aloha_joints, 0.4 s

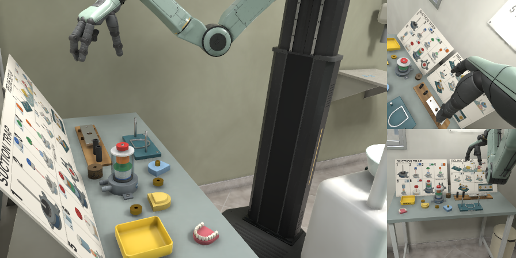R joints 38 35 94 22 -99 -29, 637 -323 1137, 0 0 -100, 100 0 0, 115, tips 19 -13 147, 31 125 149, 8 126 150, -13 48 84. Torso joints 772. Base. Camera 1211 528 1325, -71 -59 -38, -65 75 7
[0.667, 0.618, 1.648, 0.385, -1.720, -0.501, 1.00, 0.019, -0.013, 0.147, 0.031, 0.125, 0.149, 0.008, 0.126, 0.150, -0.013, 0.048, 0.084, 0.772, 0.000, 0.000, 0.000]

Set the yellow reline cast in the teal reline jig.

[0.623, 0.577, 1.685, 0.349, -1.698, -0.453, 0.86, 0.020, -0.002, 0.149, 0.031, 0.112, 0.150, 0.008, 0.115, 0.150, -0.013, 0.048, 0.079, 0.772, 0.000, 0.000, 0.000]
